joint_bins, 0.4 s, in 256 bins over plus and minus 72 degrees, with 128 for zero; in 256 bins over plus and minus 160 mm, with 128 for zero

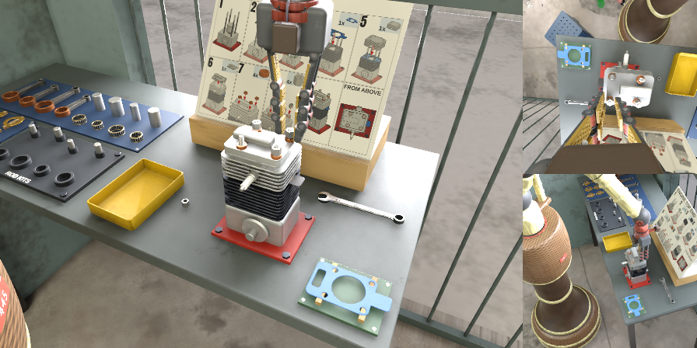R joints -15 26 35 83 0 36 143, 609 160 225, 0 0 -100, -79 61 0, 20. Torso joints 408. Camera 403 -329 542, 24 75 -62, 95 -31 -1

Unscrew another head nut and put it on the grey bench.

128 128 128 128 128 128 130 16 128
